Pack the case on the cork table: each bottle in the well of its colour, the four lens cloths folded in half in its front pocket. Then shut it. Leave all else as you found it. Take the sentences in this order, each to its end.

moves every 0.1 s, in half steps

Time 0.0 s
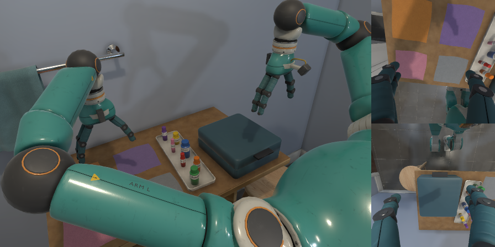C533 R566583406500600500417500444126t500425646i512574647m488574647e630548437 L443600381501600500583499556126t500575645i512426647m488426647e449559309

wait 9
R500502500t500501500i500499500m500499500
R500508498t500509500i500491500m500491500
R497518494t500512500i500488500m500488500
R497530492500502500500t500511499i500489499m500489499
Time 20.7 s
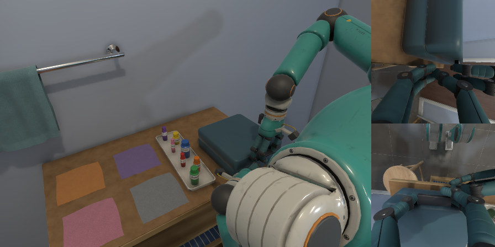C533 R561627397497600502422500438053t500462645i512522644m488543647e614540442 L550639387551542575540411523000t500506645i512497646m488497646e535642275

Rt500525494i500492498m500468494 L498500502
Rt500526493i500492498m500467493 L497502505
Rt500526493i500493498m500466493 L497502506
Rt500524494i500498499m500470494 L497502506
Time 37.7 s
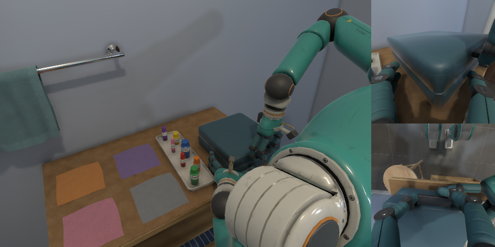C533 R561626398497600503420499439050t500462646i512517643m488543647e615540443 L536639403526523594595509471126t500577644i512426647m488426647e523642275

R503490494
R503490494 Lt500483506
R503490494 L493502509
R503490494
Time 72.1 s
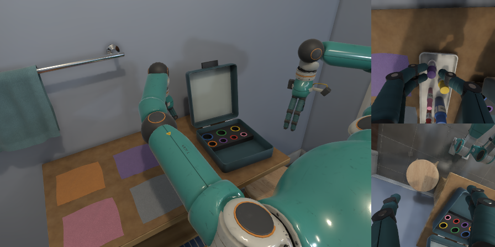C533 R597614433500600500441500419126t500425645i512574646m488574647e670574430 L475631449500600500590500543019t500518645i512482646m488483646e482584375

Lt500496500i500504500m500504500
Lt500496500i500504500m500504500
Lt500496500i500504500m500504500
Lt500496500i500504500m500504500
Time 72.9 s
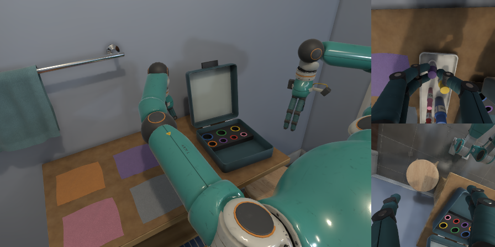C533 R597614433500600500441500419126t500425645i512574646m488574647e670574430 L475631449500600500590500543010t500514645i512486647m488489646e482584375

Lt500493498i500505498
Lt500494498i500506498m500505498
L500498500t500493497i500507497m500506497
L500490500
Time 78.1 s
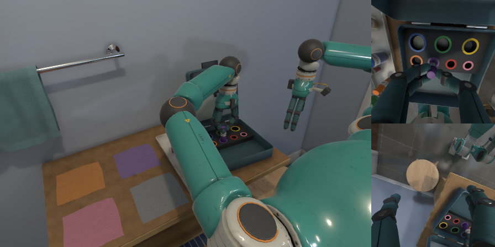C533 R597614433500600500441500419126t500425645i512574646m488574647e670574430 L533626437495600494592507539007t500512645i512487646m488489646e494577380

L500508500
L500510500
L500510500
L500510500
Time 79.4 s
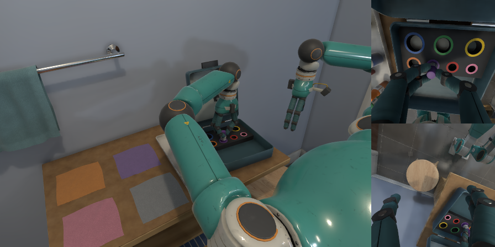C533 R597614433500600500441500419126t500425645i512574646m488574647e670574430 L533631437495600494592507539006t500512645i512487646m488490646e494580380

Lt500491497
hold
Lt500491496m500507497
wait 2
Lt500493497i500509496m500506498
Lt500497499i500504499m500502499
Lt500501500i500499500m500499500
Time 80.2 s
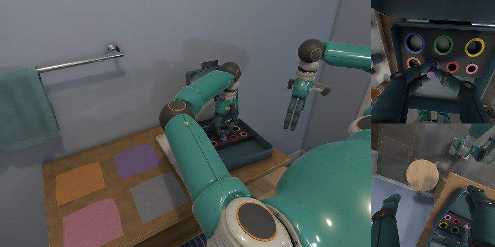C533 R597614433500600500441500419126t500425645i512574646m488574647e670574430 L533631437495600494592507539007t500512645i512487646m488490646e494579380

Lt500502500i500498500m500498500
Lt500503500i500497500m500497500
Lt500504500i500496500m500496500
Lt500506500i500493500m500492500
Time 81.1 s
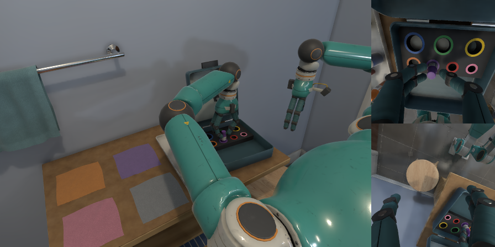C533 R597614433500600500441500419126t500425645i512574646m488574647e670574430 L533631437495600494592507539024t500521645i512480647m488480646e494579380

Rt500507500i500493500m500493500 L500488500
Rt500513500i500487500m500488500 L500472500
Rt500512500i500488500m500489500 L498456500
Rt500509500i500489500m500489500 L496448499
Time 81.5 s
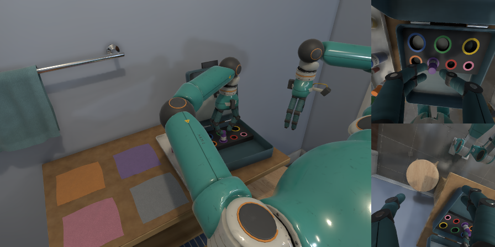C533 R597614433500600500441500419109t500436646i512562647m488563647e670574430 L533625437495600494592507539024t500521645i512480647m488480646e494577380

Rt500507500i500488500m500489500 L487450492500504498500
Rt500505500i500488500m500489500 L477460481500510498500
Rt500505500i500489500m500489500 L464472471502514498500
R498500500t500506500i500488500m500489500 L454482462502518498500e440480464
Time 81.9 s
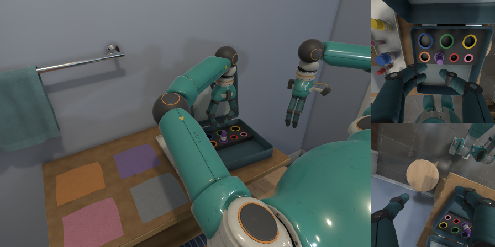C533 R597614433500600500441500419089t500444646i512549647m488550647e670574430 L528616433496600495594505532024t500521645i512480647m488480646e489572376

R492498497500502500500t500508500i500488500m500489500 L450488458502520498500e437476456
R481498493500506500500t500509500i500488500m500489500 L450488458502520498500t500505500i500495500m500496500e439484454
R470498490500508500500t500509500i500488500m500488500 L450490456501520496500t500513500i500487500m500487500
R460496487500510500500t500509500i500488500m500488500 L450490458501520496500t500517500i500483500m500483500
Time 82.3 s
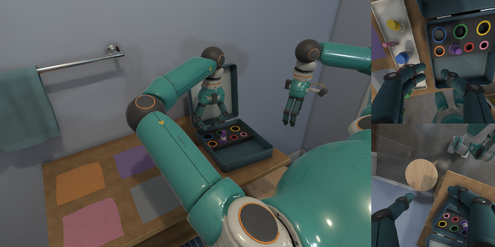C533 R593614431499600500438500422065t500453646i512535647m488537647e665576434 L517614424498600497598503518034t500526645i512475647m488475646e475569367

R455496484500510500500t500509500i500489500m500488500 L450488458502520498500
R453496484500510500500t500511500i500495500m500494500 L450488456502520498500
R453496484500512500500t500512500i500496500m500494500 L448490457502520498500
R453496484500512498500t500512500 L448492459502522498500
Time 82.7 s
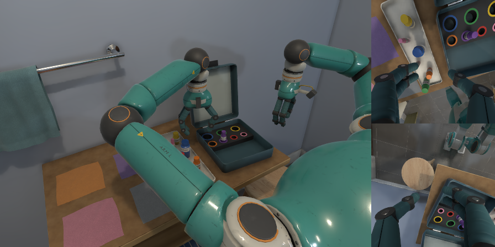C533 R583613428499600500431500427043t500466646i512525647m488526647e652580443 L506611415500600499600500502059t500539645i512463647m488463646e464570356

R453496484500512498500t500503499i500495499m500495499e444494522 L450494458500522498500i500499500
R453496484500512500500t500513496i500488497m500488497e449482513 L450498458500522500500
R455494484500512502500t500504499i500498499m500497499 L450500458500522500500
R453496484500512500500t500512497i500494498m500493498e449488511 L448500457498522500500
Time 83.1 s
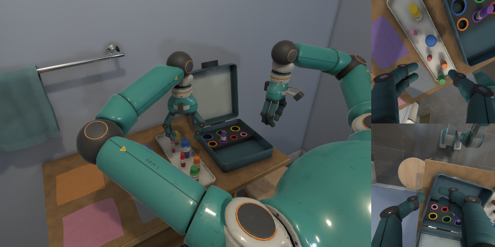C533 R573612425500600500425500434023t500477644i512517645m488518645e640578447 L495611405500600500599500485059t500539645i512462647m488462646e455571345

R454496486500512500500t500498502i500506502m500505502e450482507 L448500457498522500500
R454496486500512500500e450488507 L448500457500522500500
R453496484500512500500m500506501e448494507 L450502456500522500500
R453498484500510500500i500502500e450494505 L450502458500522500500
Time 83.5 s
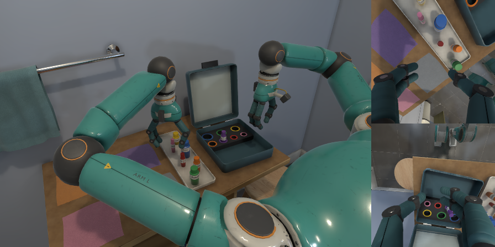C533 R562611421500600500419500441029t500476645i512522647m488522647e628575448 L483611396500600500595500468060t500539645i512462647m488462646e449573333

R453498484500510502500e456486500 L448502459500522500500
R453500484500510502500e459478496 L448500457498522500500
R453500484500508500500e455482496 L450500456498524500500
R455502484500508500500 L450500458500524500500
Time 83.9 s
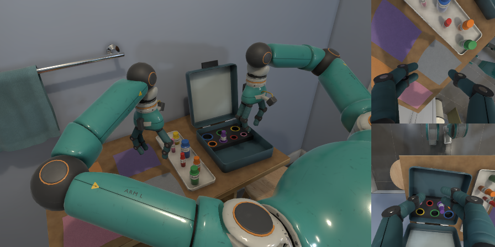C533 R552611418500600500415500447030t500476646i512523646m488523646e618572448 L472611386501600499588499452060t500539645i512462647m488462646e445574321

R455504484500508500500 L448500459500522500500
R453504484500508500500 L448502457498522502500
R453502484500508502500 L450502456500522502500
R455502484500506502500 L450500458500522500500
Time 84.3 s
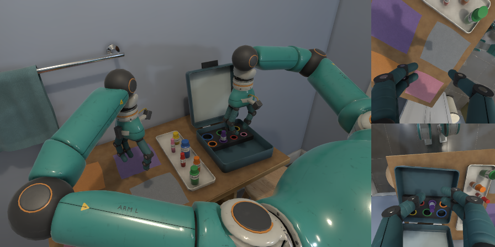C533 R542612415500600500412500453030t500476646i512523646m488523646e607571447 L460611377500600500578500438060t500539645i512462647m488462646e443575308

R453504484500506500500 L450500458500522500500
R452504486500508500500 L448502457500522500500
R453502484500508500500 L448502457498522500500
R455502484500508500500e457492484 L448500457498524500500
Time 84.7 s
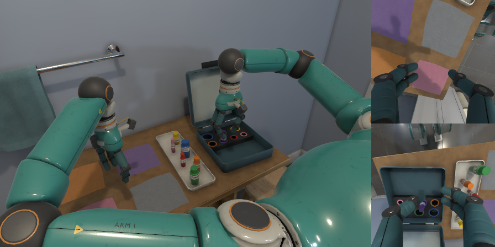C533 R531612411500600500410500457030t500476646i512523646m488523646e596571445 L449612368500600499567499426060t500539645i512462647m488462646e444575297

R455504484500508502500 L450500458500524500500
R453502484500508502500 L450502458500522500500
R453502484500508500500 L454500462500520502500
R454504486500506500500 L459500467500518502500
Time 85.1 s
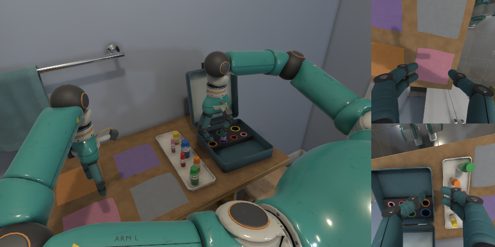C533 R521613408500600500407500463030t500476646i512523646m488523646e586570441 L438612359500600500553500415060t500539645i512462647m488462646e445575288

R456508486502506502500 L468500474500514500500
R459510483502506502500 L477500481498510500500
R463516483500504500500 L489500491
R466524485500504500500 L498500498
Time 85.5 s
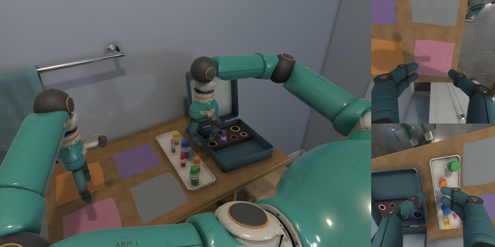C533 R512615405500600500406500467030t500476646i512523646m488523646e578571436 L433612355500600499546499411060t500539645i512462647m488462646e446574285

R472528488
R480526487e483508490
R486522490e489504493
R489516493
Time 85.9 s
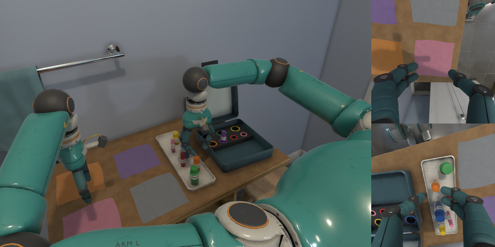C533 R507621402500600500405500468030t500476646i512523646m488523646e573573434 L433612355500600499546499411060t500539645i512462647m488462646e446574285

R494510497 L500500500
hold
hold
hold
R500504500t500502499i500499500m500499500
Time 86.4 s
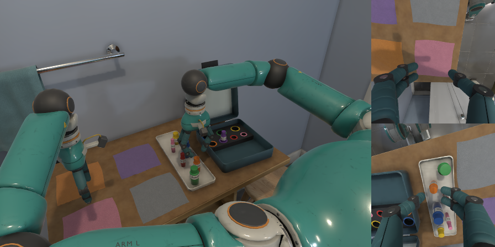C533 R506622402500600500405500468030t500476646i512523646m488523646e573574434 L433612355500600499546499411060t500539645i512462647m488462646e446574285

R500510500t500506498i500496499m500496499
R500518500t500502500i500499500m500499500
R500522500498500500500t500505499i500496499m500496499
R500524498t500498501i500501501m500500501
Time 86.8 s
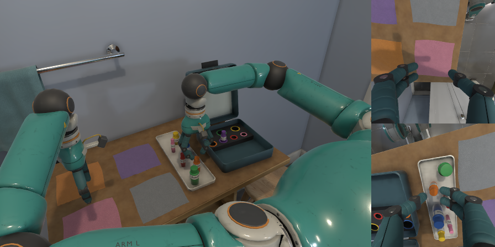C533 R506626402500600500405500468024t500480645i512521646m488521646e573576434 L433612355500600499547499411060t500539645i512462647m488462646e446574285

R500524500
R500522500
R500520500i500501500
R500516500
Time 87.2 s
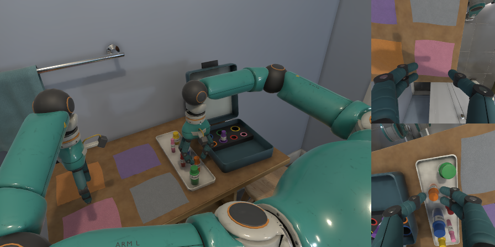C533 R506630401500600500405500468026t500478645i512521647m488521647e573579435 L433612355500600499547499411060t500539645i512462647m488462646e446574285

R500512500
hold
hold
hold
Rt500505500i500495500m500494500
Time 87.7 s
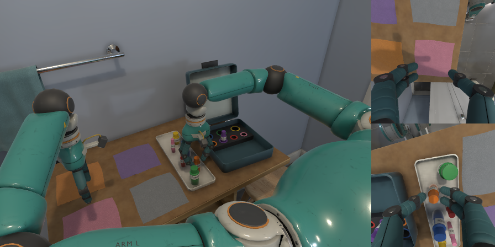C533 R506632401500600500405500468027t500478645i512522647m488521647e573580435 L433612355500600499547499411060t500539645i512462647m488462646e446574285

R500500502
Rt500505500i500495500m500494500
R500500502t500505500i500495500m500494500
Rt500505500i500495500m500494500
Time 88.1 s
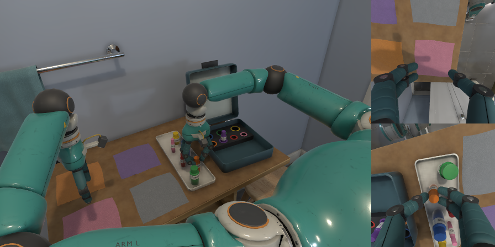C533 R506632402500600500405500468015t500484645i512516647m488515647e573580435 L433612355500600499547499411060t500539645i512462647m488462646e446574285

Rt500505500i500495500m500494500
Rt500499500i500495500m500499499
Rt500504498i500497499m500496498
Rt500509496i500495497m500492496
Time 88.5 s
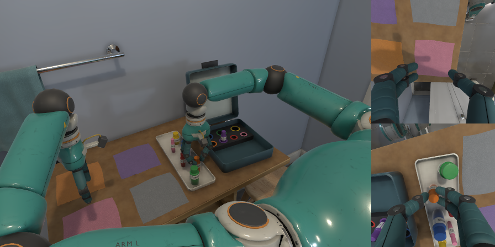C533 R506632402500600500405500468012t500484646i512513647m488513647e573580435 L433612355500600499547499411060t500539645i512462647m488462646e446574285

Rt500512495i500495497m500492497
Rt500510496i500494497
hold
Rm500492497
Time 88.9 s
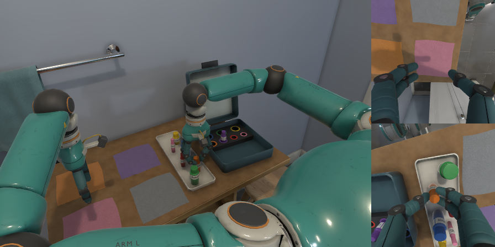C533 R506632402500600500405500468010t500486645i512513646m488513647e573580435 L433612355500600499547499411060t500539645i512462647m488462646e446574285

hold
R500498500
R500488500
R500476500
R500464500
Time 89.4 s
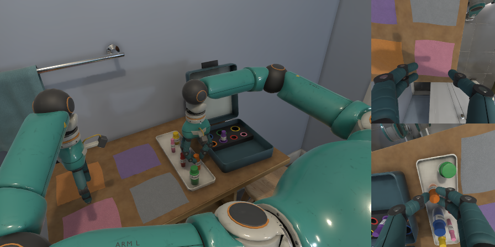C533 R506629402500600500405500468010t500486645i512513646m488513647e573579435 L433612355500600499547499411060t500539645i512462647m488462646e446574285

R500452500
R500446500e499466490
R500446502500498500500e503466492
R506450511500494500500e508474497
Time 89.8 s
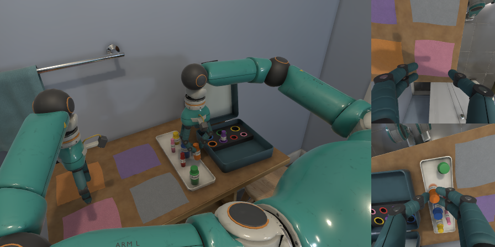C533 R506617402500600500406500467010t500486645i512513646m488513647e573572433 L433612355500600499547499411060t500539645i512462647m488462646e446574285

R511456521500490500500e514480502 Le502494498
R517464532500484500500
R520472540500478500500
R522486543500476500500
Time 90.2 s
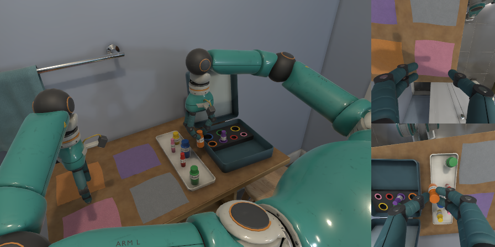C533 R510610410500600499411499454010t500486645i512513646m488513647e578569435 L433612355500600499547499411060t500539645i512462647m488462646e446574285

R524494545500474500500
R527498547502472500500
R525502547502472500500e535496517
R524504545500472498500e536486513
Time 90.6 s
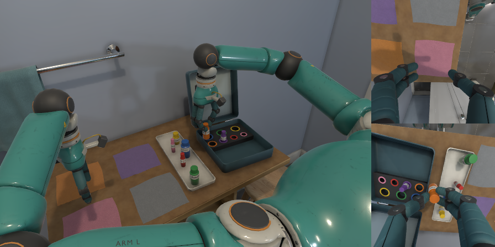C533 R516610420500600500423500437010t500486645i512513646m488513647e585570440 L433612355500600499547499411060t500539645i512462647m488462646e446574285

R524504545500474498500e536490513
R522512545500476500500
R522520541500480500500
R519532534500484500500
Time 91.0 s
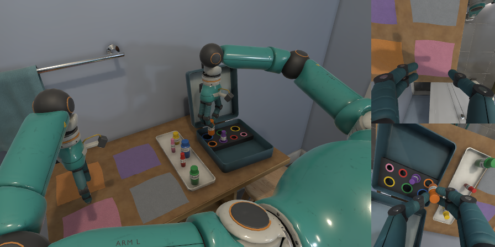C533 R521613429500600500434500424010t500486645i512513646m488513647e592570443 L433612355500600499547499411060t500539645i512462647m488462646e446574285

R514538528500488500500
R508542517500494500500
R505540505
R500532502
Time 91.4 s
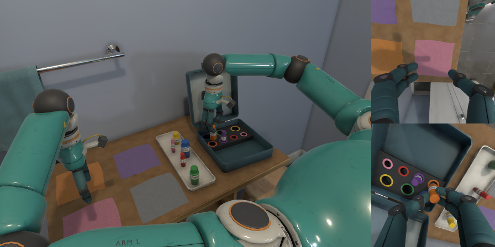C533 R523622432500600500438500422010t500486645i512513646m488513647e595576445 L433612355500600499547499411060t500539645i512462647m488462646e446574285

R500524500500498500500
R500514498
hold
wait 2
R500500502
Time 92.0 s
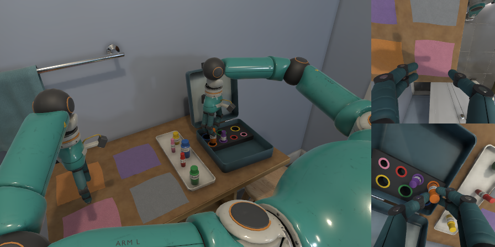C533 R523624432500600500438500421010t500486645i512513646m488513647e595578446 L433612355500600499547499411060t500539645i512462647m488462646e446574285

R499500504499500504500
R499502504495502505500
R501504504495500505500
R501504504
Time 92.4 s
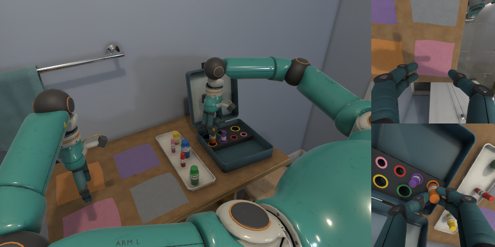C533 R523625433497600497438496421010t500486645i512513646m488513647e597579447 L433612355500600499547499411060t500539645i512462647m488462646e446574285

R500506502498500502500
R498508500
R500510500
R500510500
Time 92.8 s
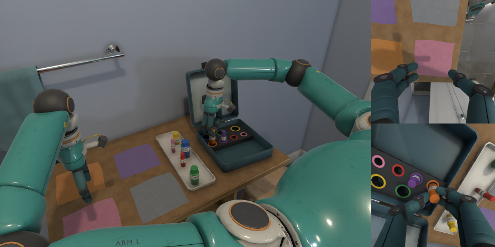C533 R522626433496600496438495421010t500486645i512513646m488513647e598580447 L433612355500600499547499411060t500539645i512462647m488462646e446574285

R500508500
R500506498
R500508498
R500510500
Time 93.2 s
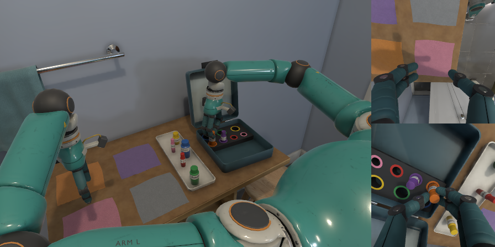C533 R522628433496600496438495421010t500486645i512513646m488513647e598581447 L433612355500600499547499411060t500539645i512462647m488462646e446574285

R500510500
R500510500
R500510500
R500510500
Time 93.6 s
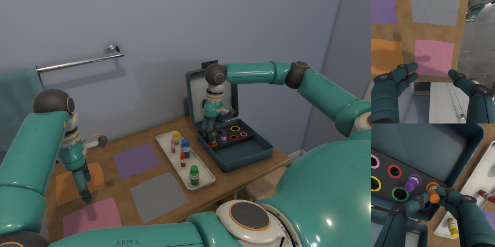C533 R522631433496600496438495421010t500486645i512513646m488513647e598582447 L433612355500600499547499411060t500539645i512462647m488462646e446574285

R500508500
R500506500
R500506500
R500506500
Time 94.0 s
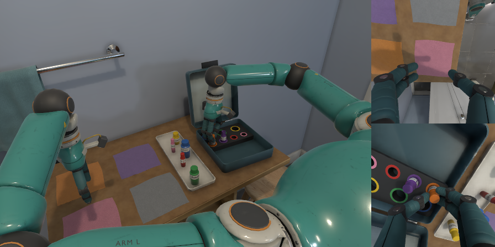C533 R522632433496600496438495421010t500486645i512513646m488513647e598583448 L433612355500600499547499411060t500539645i512462647m488462646e446574285

R500504500
R500506500t500509497i500492497m500491497
R500500500t500511496i500491496m500490496
hold
hold
